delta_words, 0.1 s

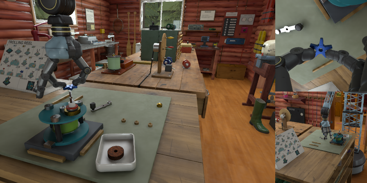R -251 199 578, -1 100 1, -84 0 -55, 20, tips 0 -24 159, 30 99 174, 0 19 161, -30 103 173. Camera 1223, 0 35 93, 100 -1 0

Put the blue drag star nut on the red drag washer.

R right 10 up 44 near 27 tipaway 0 close 14t500512494i500496502m500484492r500504497
